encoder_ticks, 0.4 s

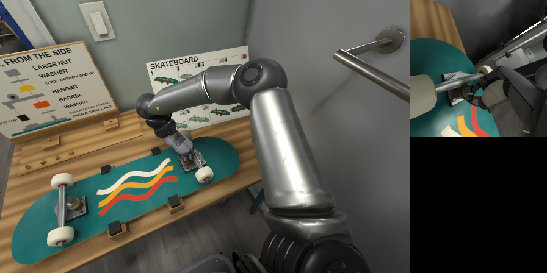R joints 114 20 46 86 130 94 17, 438 -111 122, 2 0 -100, -87 -50 -1, 4, tips 13 20 104, 16 37 96, 6 37 62, -8 34 55. Torso joints 791. Base. Head -25 52. Camera 120 -30 637, 56 -26 -79, -42 -91 0
3346,2270,2574,3029,3529,3120,2244,4,13,20,104,16,37,96,6,37,62,-8,34,55,791,0,0,2048,1764,2639

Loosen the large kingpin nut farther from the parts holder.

3336,2273,2569,3030,3534,3117,2248,32,13,20,104,9,90,102,6,37,62,-8,34,55,790,0,0,2048,1765,2638
